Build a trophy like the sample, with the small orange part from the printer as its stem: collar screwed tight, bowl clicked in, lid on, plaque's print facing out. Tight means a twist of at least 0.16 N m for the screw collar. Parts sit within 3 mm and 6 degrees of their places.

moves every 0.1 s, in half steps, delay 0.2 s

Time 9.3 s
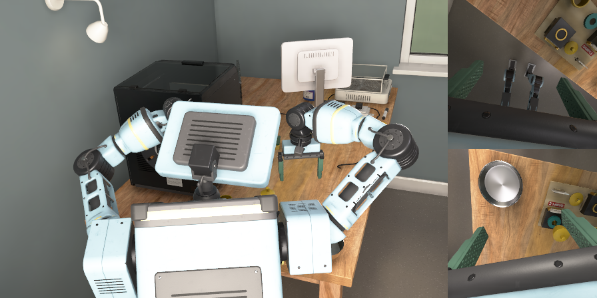C528 R551698576499600499400499499110e603644520 L454696594500600499600500502110e390674569

hold
R500496500 L500496500
R500486500e495480494 L500484500e501488498
R500470500e493462490 L501470498e502472497
R500458497e493452490 L500458497e502462494
R500450497e493450490 L498450499502500501500e503454492
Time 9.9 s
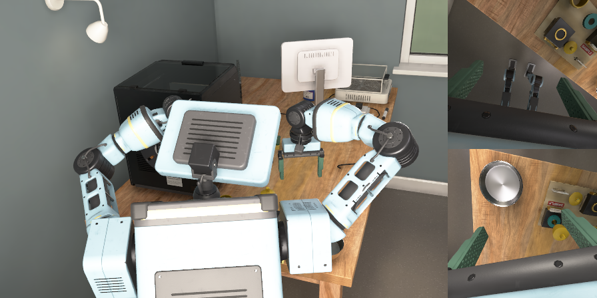C528 R552696576499600500400499499110e602642520 L454693594500600499600500502110e390673569

R500448500503500500500e492450491 L500448500e505452494
R500452500e492452491 L500452500e505456494
R500460500500500500500e494456495 L500460500e502460494
R500462500e495458496 L500462500e502462494
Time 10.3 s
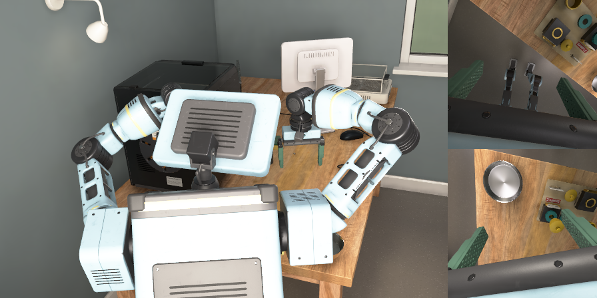C528 R551685576499600501400500499110e600631517 L454682593499600500600501502110e391663567

R500460500e494456495 L502458501501500498500e502460494
R500460500e495456494 L501460498e502460494
R500462500e494456495 L501462498e502460494
R500464500e496456495 L500462500e503460492
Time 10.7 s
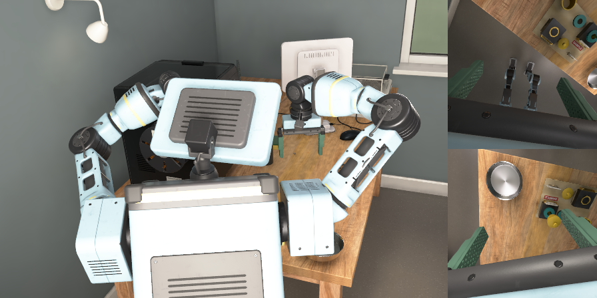C528 R551676576499600500400499499110e599621516 L454673593500600500600500502110e392654566

R500462500e496454495 L500462500e503460492
R500460500e494450495 L499460502e504460491
R499464502e492450497 L499466502e504462491
R500478503e494456501 L499480502497500500500e502468491
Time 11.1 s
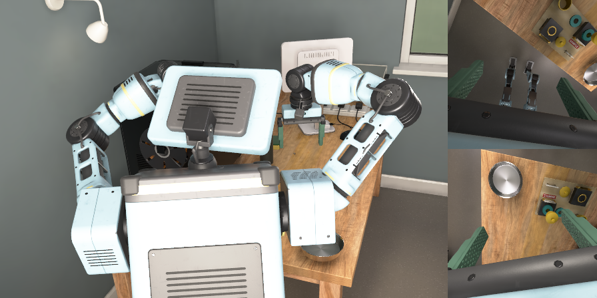C528 R551667576499600501400499499110e598612515 L454664593500600501600500502110e392645564

R500494503497500500500e496476505 L500496503
R500504503 L500504503
hold
hold
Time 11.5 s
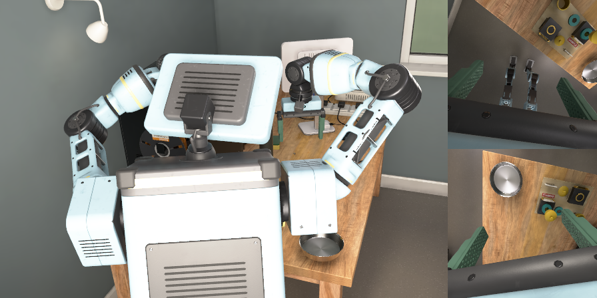C528 R551664576499600499400499499110e597602515 L454661594500600499600500502110e393638562

R500494497
hold
hold
R506498502503498500500
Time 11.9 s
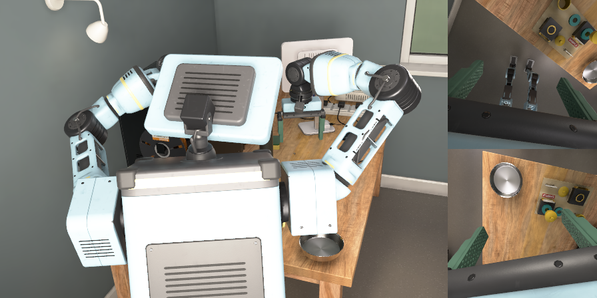C528 R551663576499600499400499499110e597603516 L454661594500600499600500502110e393639563

R518498503504496498500
R528496506507494498500
R537496507511494496500e515504476
R547496507512492494500e517504470
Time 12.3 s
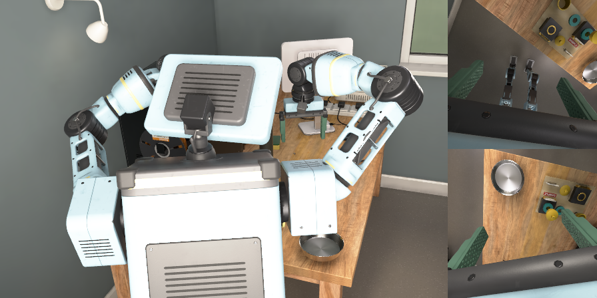C528 R554663577500600501400500497110e598604515 L454661594500600499600500502110e393639563

R556496509513488492500e524510468
R563498509516486492500e529516464
R570498510517484490500e531520461
R574500508516480489500e533526459
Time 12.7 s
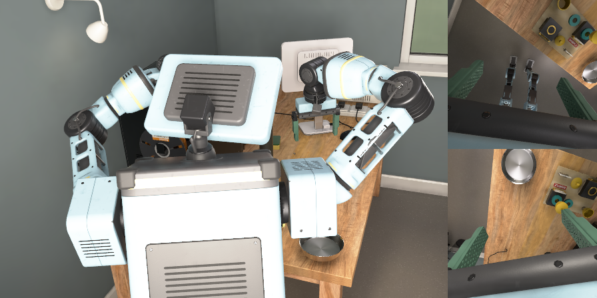C528 R565663578504599511401505489110e602605509 L454661594500600499600500502110e393639562

R577502507518478486500e534532458
R577506507518476483500e537538457
R574508508518474483500e537544460
R571514508517470480500e536552462
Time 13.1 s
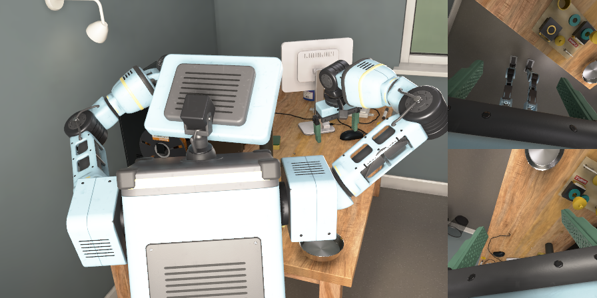C528 R581664580510596525405516475110e609611499 L454661594500600499600500502110e393639563

R567518510517466478500e535558466
R558520513515464476500e533562472
R547522517515464474500e530566483
R533526522514460471500e527570490
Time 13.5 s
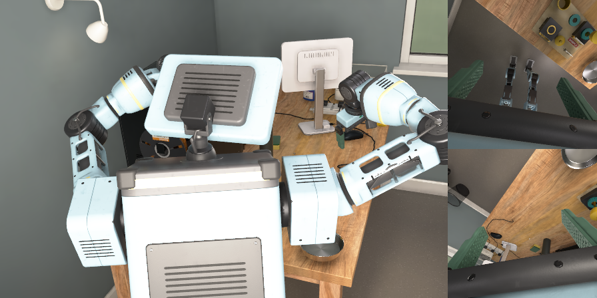C528 R596667582516590541417534456110e617623491 L454661594500600499600500502110e393639563

R521524528515456469500e524572495
R509522534516454465500e519574504
R496518539516454462500e515574516
R482516544515452459500e510572527
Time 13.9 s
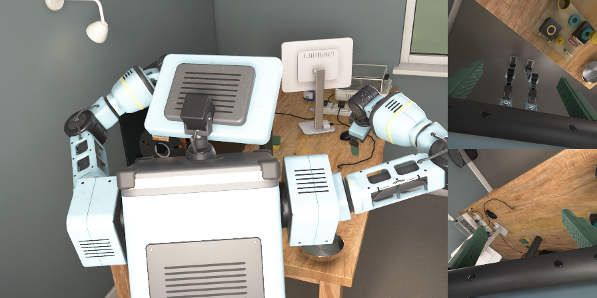C528 R602673587519580556445556438110e624639488 L454661594500600499600500502110e393639562

R473510547515452454500e506562532
R463506547514454451500e503554540
R454496548515456449500e499552544
R445490547515456446500e496544549
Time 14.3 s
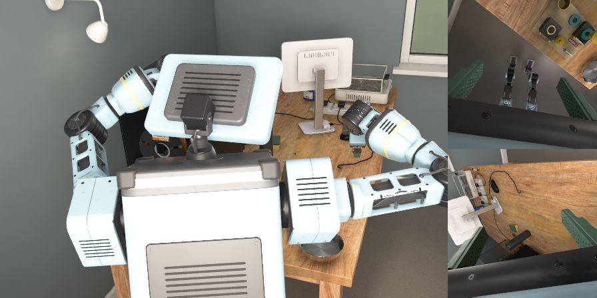C528 R597676598520566572492574433110e626654493 L454661594500600499600500502110e393639563

R442486544516458445500e491530546
R440482540516462442500e489524549
R442482534515468444500e488516546
R445482527513472445500e489510542
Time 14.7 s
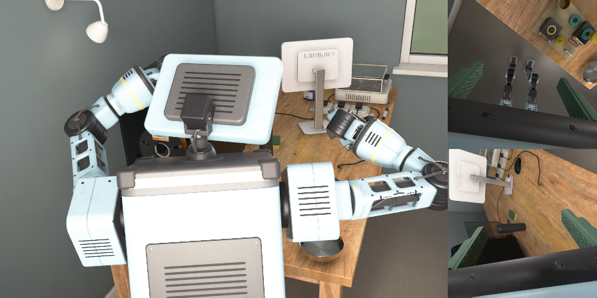C528 R585673608518549585545573448110e625664503 L454660594500600499600500502110e393639563

R448478523514474448500e486504539
R450478520513478452500e489502534
R451478516512480454500e488498533
R452480511512482454500e485498534
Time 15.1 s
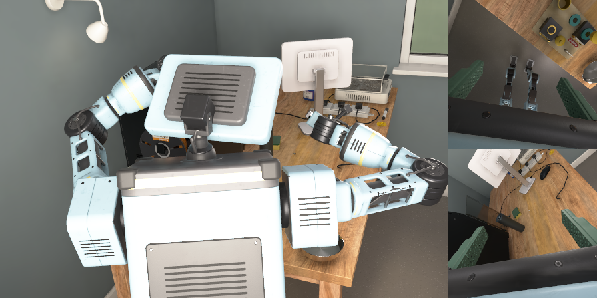C528 R573668614516533593580551468110e623667513 L454660594500600499600500502110e393639563

R456476509513484460500e486494529
R460480507512488464500e492494524
R464480505511490468500e490492523
R468482503510490473500e492492517
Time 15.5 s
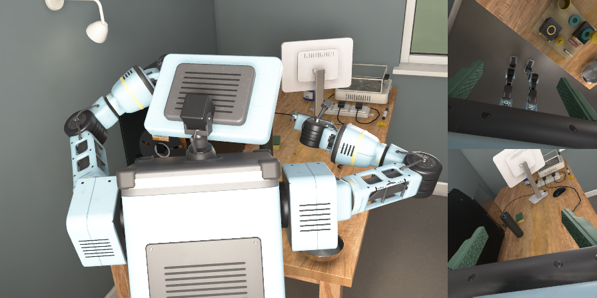C528 R563663617513520597596523483110e620666520 L454661594500600499600500502110e393638562

R474486501508492479500e493494512
R480490500506494485500e496496509
R484492501504496488500
R492496501503498492500
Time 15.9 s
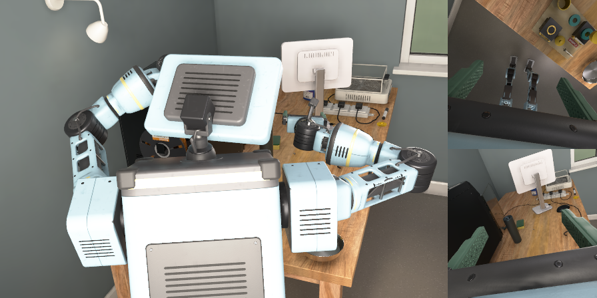C528 R556660618510511599599504490110e618664524 L454661594500600499600500502110e393639563

hold
hold
hold
hold
B499498502
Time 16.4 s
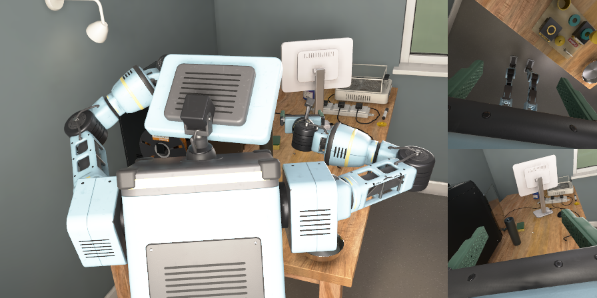C528 R555659618509508599600500491110e618664526 L454661594500600499600500502110e393639563

B498496505
B496494508
B495493510
B494491512
B493489515
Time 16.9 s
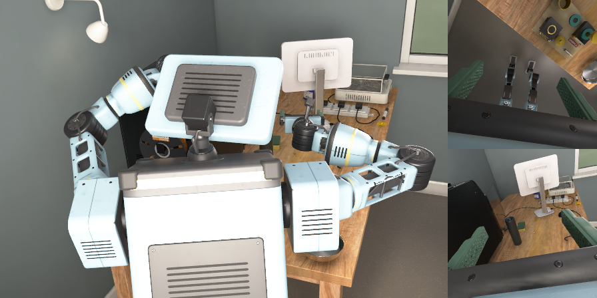C528 R554659618507508599600500493110e619664527 L454661593500600499600500503110e393639560

B492487517
B491485520
B489484522
B488482524
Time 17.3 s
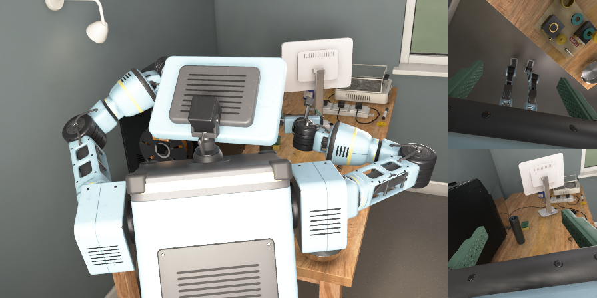C528 R553659618503508600600500497110e621664530 L453661588500600499600500508110e394639554

B488480526
B487478529
B486477531
B485475533
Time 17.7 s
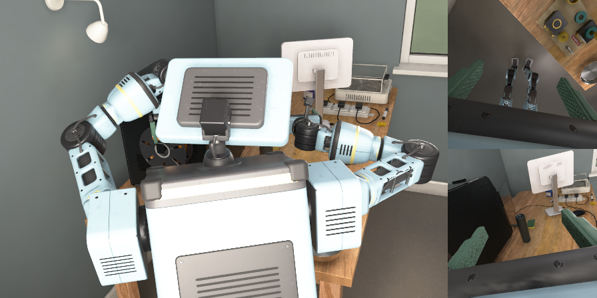C528 R550659618496508600600500504110e624664535 L453661581500600499599500515110e396639542

B484474534
B483473537
B482471539
B481469540
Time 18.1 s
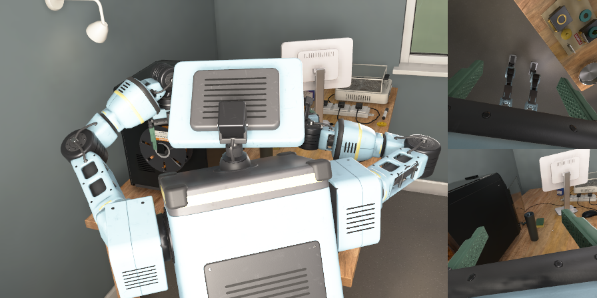C528 R546659618486508599599500514110e629664543 L454661572500600499597500525110e401639527

B481468542
B480467544
B479466546
B479465547
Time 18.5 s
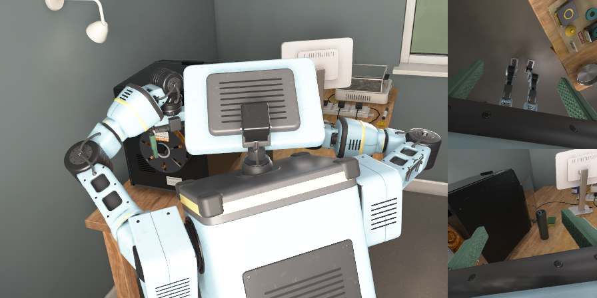C528 R542659618473508596596500527110e633664553 L456661560500600499593500537110e409639509

B479464548
B478463549
B477462550
B477461551
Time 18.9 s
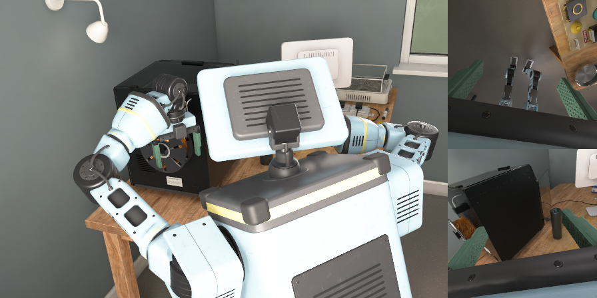C528 R536659616460508591592500540110e636664566 L459660547500600499587500550110e420639490

B477461551
B476460552
B476459554
B476459554
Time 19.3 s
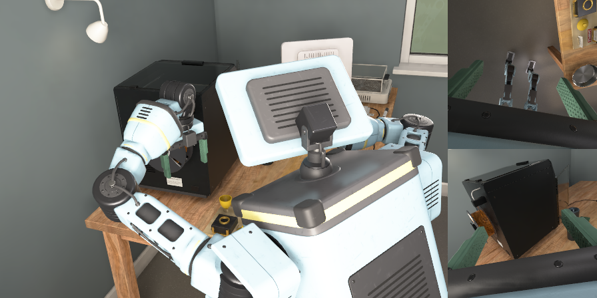C528 R531659614446508584584500554110e637664580 L466660533500600499578500563110e436639471

B476459554
L499500502 B475459554
B475459554
B475458555
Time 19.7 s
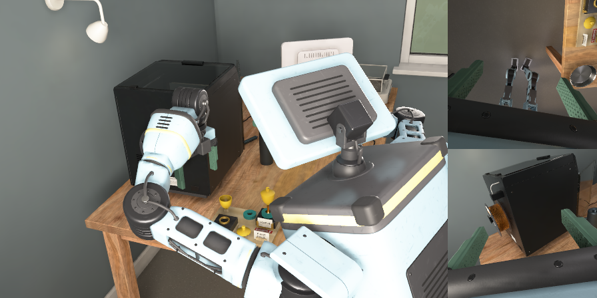C528 R526659611433508574574500567110e636664594 L475661520500600499566500575110e456639454

B476458554
B476458555
B476459554
B476460553
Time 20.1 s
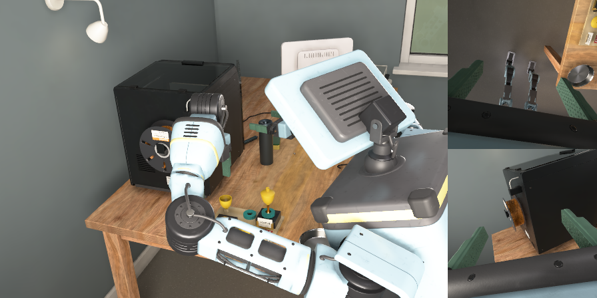C528 R521659607422508562562500579110e633664609 L486660509500600500553500585110e479639441

B476460553
B477461552
B477461551
B477462550
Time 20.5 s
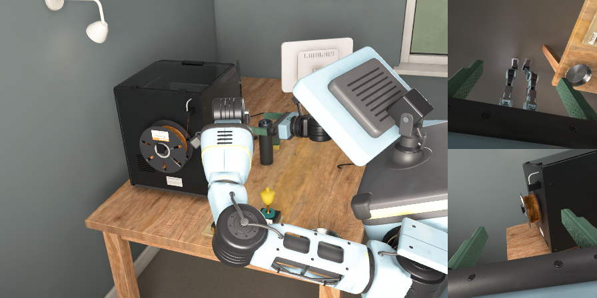C528 R517659602412508548548500588110e627664623 L499660500500600500538500592110e503639431

B478462550
B478463549
B478464547
B479465546
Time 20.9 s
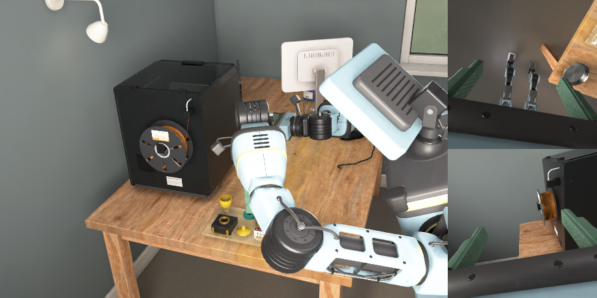C528 R514659597406508533534500594110e619664634 L512660493500600500523500597110e527639426

B480467544
B481468543
B481469541
B482470540
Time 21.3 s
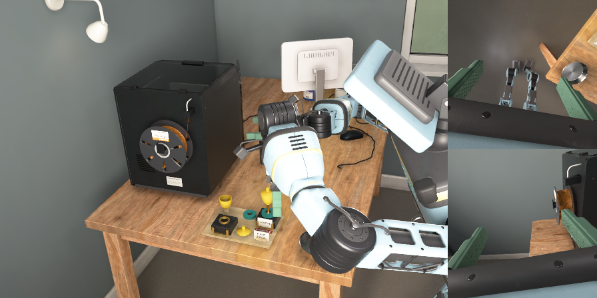C528 R512659592402508520520500598110e611664644 L525660489501600500509500600110e549639424

B482471538
B483473536
B485475534
B486476532
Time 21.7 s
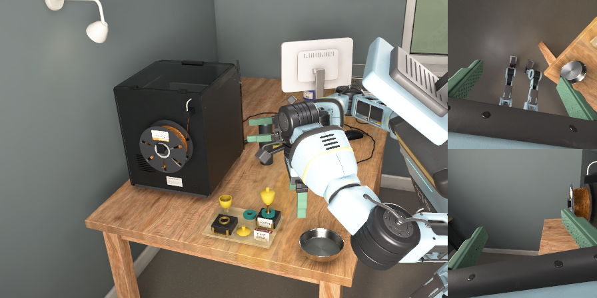C528 R511659587401508507507500600110e603664651 L537660487501600500497500600110e569639426

B486477530
B487479528
B488481526
B489483523
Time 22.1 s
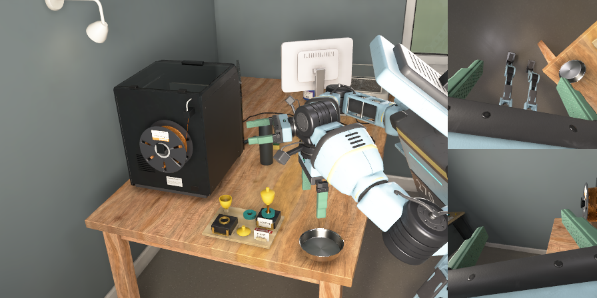C528 R510659584400508497497500600110e595664656 L546661486501600500487500599110e584639429

B490485521
B491486519
B492488516
B493490513
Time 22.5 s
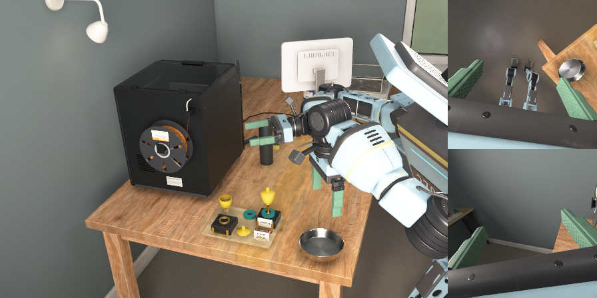C528 R511659581401508490490500600110e590664660 L553660486501600500479500598110e595639431

B494491511
B496493509
B497495507
hold
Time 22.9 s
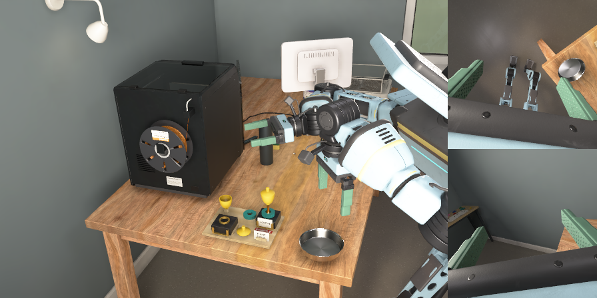C528 R511659579401508486486500599110e586664661 L557660487501600500475500597110e602639434

hold
B500498500
B499495500
B498492499
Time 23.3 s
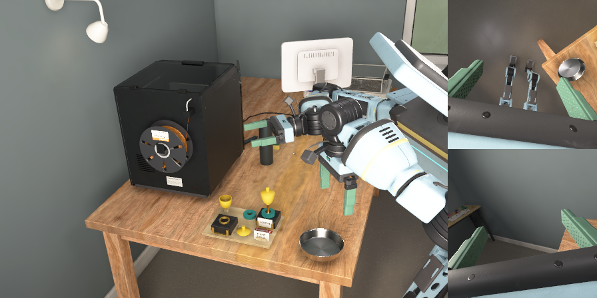C528 R511659579402508485485500599110e585664662 L558660487501600500474500597110e603639434

B498489498
B498485497
B498482496
B497480496
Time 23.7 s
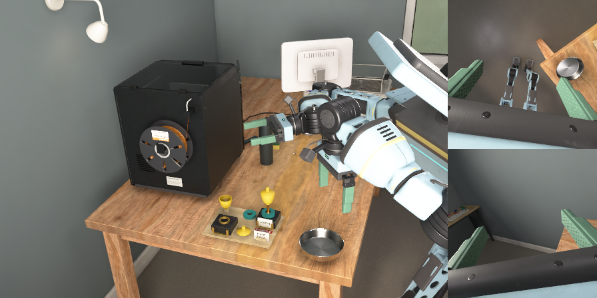C528 R511659582402508485485500599110e585664665 L558660490501600500474500597110e603639438

B496478496
B496475495
B496473495
B495470494
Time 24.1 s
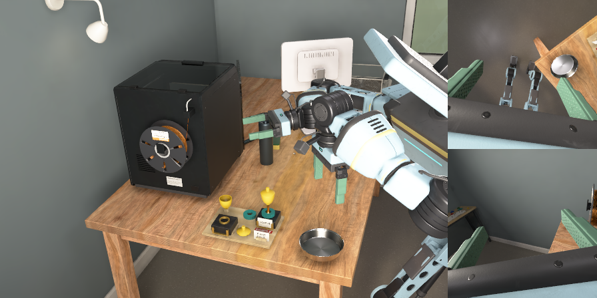C528 R510659593401508486486500599110e586664675 L556661500501600500476500597110e601639447

B495468494
B495467493
B494465493
B494464493
